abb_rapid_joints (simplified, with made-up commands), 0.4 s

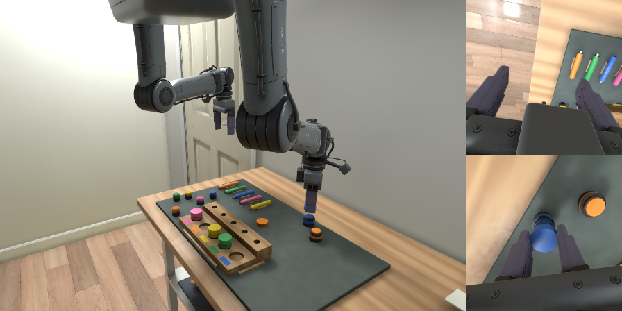R joints 2 1 -28 76 -7 -77 -101, 378 -74 79, 0 0 -100, -71 -70 0, 35. L joints -6 -2 25 106 4 -99 -29, 358 403 220, 0 0 -100, 0 -100 0, 94. Torso joints 758. Base. Camera -260 -663 527, 50 80 -32, 85 -53 -1
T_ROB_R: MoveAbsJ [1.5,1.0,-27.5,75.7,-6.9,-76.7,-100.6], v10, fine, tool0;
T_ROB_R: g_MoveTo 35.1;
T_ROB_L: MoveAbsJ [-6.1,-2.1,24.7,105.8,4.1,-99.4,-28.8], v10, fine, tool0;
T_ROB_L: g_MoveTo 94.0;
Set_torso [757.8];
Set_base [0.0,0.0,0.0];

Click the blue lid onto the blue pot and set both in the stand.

T_ROB_R: MoveAbsJ [3.1,0.7,-28.2,70.1,-6.7,-72.5,-100.2], v60, fine, tool0;
T_ROB_R: g_MoveTo 25.6;
Set_base [0.0,0.1,0.0];
